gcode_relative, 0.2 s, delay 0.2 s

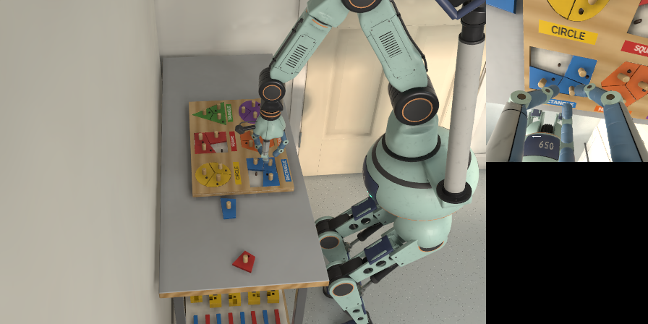R 348 -39 825, 0 -1 -100, -32 -95 1, 29, tips 0 -22 147, 20 11 147, -20 12 147. Base. Camera 549 1224 1952, -7 -74 -67, -100 9 1

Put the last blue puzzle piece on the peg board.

G91 G1 X31.5 Y38.2 Z-0.6 A0.3 B0.0 C6.0 S29.2
